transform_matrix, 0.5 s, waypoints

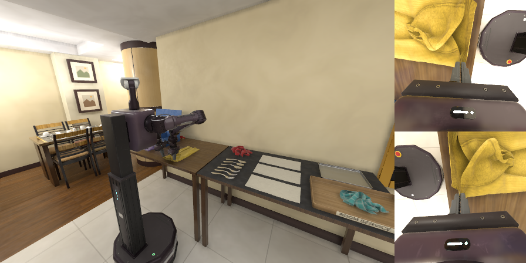R 354 -65 52, 16 14 -98, 99 1 16, 2. L 356 85 51, 17 -13 -98, -99 0 -17, 2. Base. Camera -582 -960 656, 80 54 -26, 55 -83 -3
right matrix: -0.028 0.986 0.162 0.354 0.990 0.005 0.141 -0.065 0.139 0.164 -0.977 0.052; gripper: 0.002
left matrix: -0.021 -0.986 0.168 0.356 -0.991 -0.002 -0.132 0.085 0.131 -0.170 -0.977 0.051; gripper: 0.002
base: 0.000 0.000 0.000

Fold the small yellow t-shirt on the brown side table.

right matrix: -0.029 0.985 0.168 0.355 0.990 0.005 0.141 -0.065 0.138 0.171 -0.976 0.051; gripper: 0.000
left matrix: -0.020 -0.985 0.169 0.356 -0.991 -0.002 -0.132 0.086 0.130 -0.170 -0.977 0.052; gripper: 0.000
